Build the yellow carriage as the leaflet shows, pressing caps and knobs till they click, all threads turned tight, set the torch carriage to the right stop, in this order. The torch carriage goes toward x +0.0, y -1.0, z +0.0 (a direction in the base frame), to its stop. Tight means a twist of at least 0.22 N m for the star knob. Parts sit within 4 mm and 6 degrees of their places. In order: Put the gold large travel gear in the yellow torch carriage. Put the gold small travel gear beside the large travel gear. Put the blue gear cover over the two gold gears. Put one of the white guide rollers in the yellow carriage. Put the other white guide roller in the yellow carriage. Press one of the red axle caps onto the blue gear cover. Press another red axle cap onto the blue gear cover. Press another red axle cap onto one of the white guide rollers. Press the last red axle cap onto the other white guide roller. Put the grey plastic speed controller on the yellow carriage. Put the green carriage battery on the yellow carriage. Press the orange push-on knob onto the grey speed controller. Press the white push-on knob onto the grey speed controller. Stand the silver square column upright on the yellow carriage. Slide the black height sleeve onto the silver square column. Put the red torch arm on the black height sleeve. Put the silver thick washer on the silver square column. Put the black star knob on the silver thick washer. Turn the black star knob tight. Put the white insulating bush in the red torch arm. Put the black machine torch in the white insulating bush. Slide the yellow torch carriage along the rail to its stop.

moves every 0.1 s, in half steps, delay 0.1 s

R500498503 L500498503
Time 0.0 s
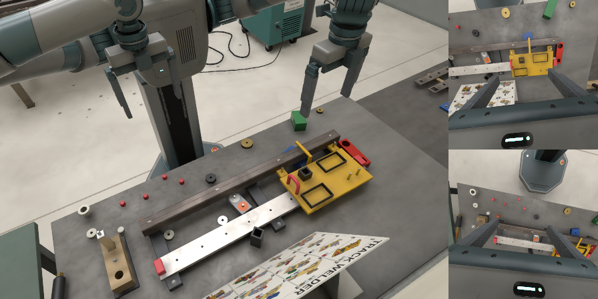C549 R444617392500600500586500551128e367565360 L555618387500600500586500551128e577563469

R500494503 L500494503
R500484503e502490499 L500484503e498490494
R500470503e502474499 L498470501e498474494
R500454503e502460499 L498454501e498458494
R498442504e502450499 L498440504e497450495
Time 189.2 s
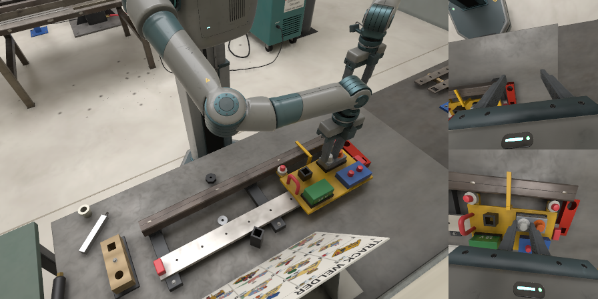C549 R575683395500600500591500542031e490614380 L607666460500600500589500547090e643575533

R497496502
R497482502
R493464500
R472450495499504498500
R443448489497508500500
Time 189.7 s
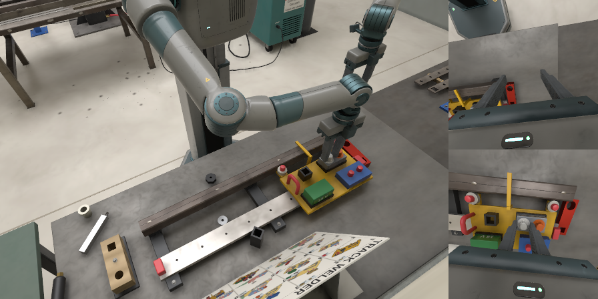C549 R574681395500600500591500542031e490613379 L608666460500600500589500547090e643575533

R408466482497512500500
R382486476496514498511e400516453
R368502474496514498500e384524455
R361508474496514498500e376526461
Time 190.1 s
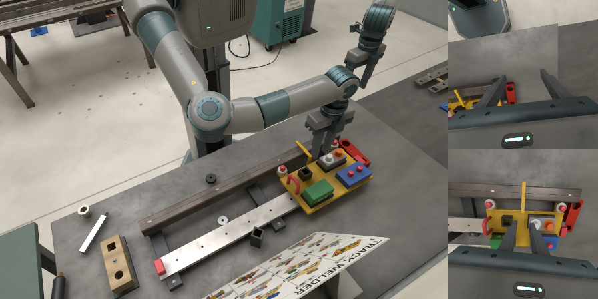C549 R562675392501600498593500537035e479612371 L607666460500600500589500547090e643575533

R361510474496514501500
R361510474496516501500
R361510474496516501500
R361510474496516501500
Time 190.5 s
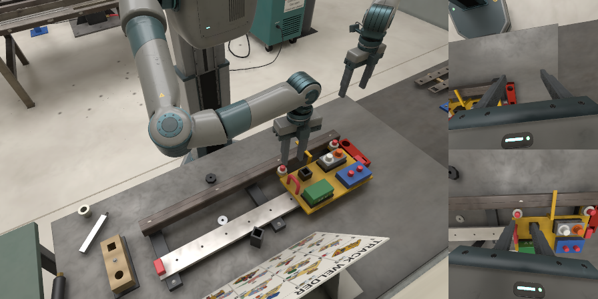C549 R539676387502600494596499529042e457615365 L607666460500600500589500547090e643575533

R363510473496514501500
R363510473496514501500
R363508473496514501500
R361508474496514501500
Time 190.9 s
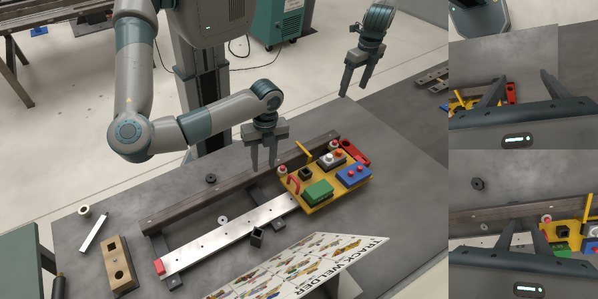C549 R513678382502600491598500519042e428615362 L607666460500600500589500547090e643575533

R361508474496516501500
R363508473496516501500
R363508473496516501500
R363508473496514501500
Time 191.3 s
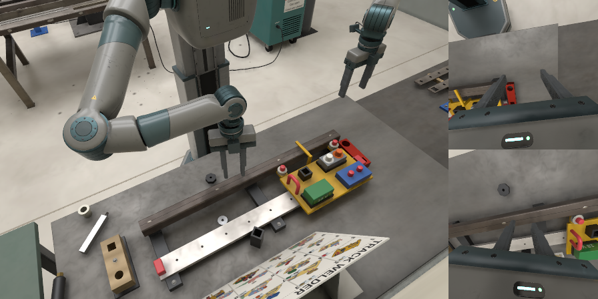C549 R490680377501599488599500510042e404612365 L607666460500600500589500547090e643575533

R363508473496514501500
R364508475496514501500
R364508475496514501500
R364508475494514499500
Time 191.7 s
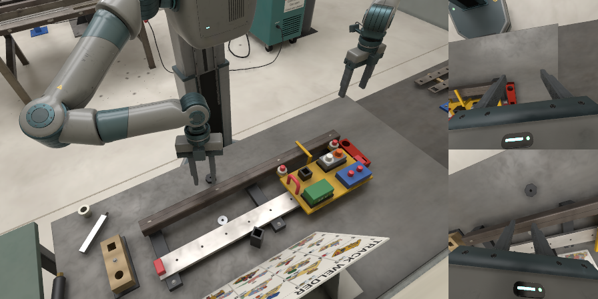C549 R469681373500599486600500503042e386607370 L607666460500600500589500547090e643575533

R361508474496516501500
R363508473496516501500
R364508475494516502500
R364508475494514502500
